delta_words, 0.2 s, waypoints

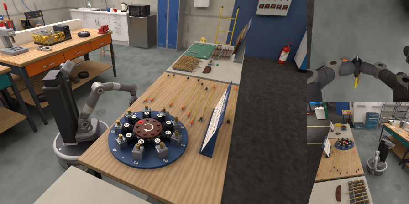R -202 1235 1640, 10 95 -29, -93 19 31, 6, tips 0 -17 158, 30 95 176, 0 12 160, -30 95 176. Base. Camera 1644, 0 56 83, 100 0 0

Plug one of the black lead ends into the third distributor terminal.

R left 4 up 44 away 2 tipnear 2 ccw 1 tipright 1 close 6t500512493i500500500m500481488r500500500 B500500500
